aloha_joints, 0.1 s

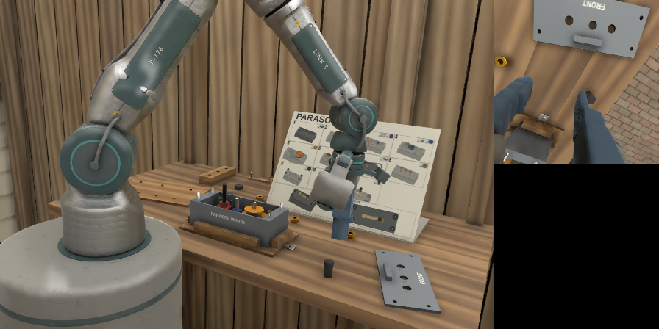R joints 37 26 115 -3 40 -151, 409 -292 84, -3 -1 -100, -90 -43 3, 70. Torso joints 169. Base. Camera -350 -740 465, 70 67 -27, 70 -72 4
[0.644, 0.460, 2.006, -0.044, 0.694, -2.627, 0.77, 0.169, 0.000, 0.000, 0.000]

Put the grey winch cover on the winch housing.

[0.706, 0.544, 1.890, -0.069, 0.716, -2.714, 0.77, 0.169, 0.000, 0.000, 0.000]
